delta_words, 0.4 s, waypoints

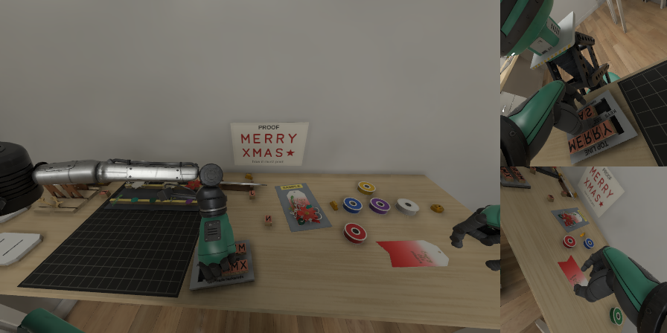R 423 333 167, 1 100 1, -47 0 88, 18, tips 15 24 124, 16 70 126, 6 44 74, -10 40 66, -22 39 60. L -100 424 193, 0 100 2, -12 -2 99, 19, tips 15 -23 125, 15 -71 126, 7 -43 73, -10 -40 65, -22 -39 58. Base. Head 17 29. Camera 471, -2 57 82, 100 3 0

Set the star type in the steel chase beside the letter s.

R right 0 open 1t500500500i500499500m500500500r500500500l500500500 L left 24 up 24 away 73 cw 17 tipleft 1 open 3t500502500i500498499m500499500r500500502l500500501 B500500500
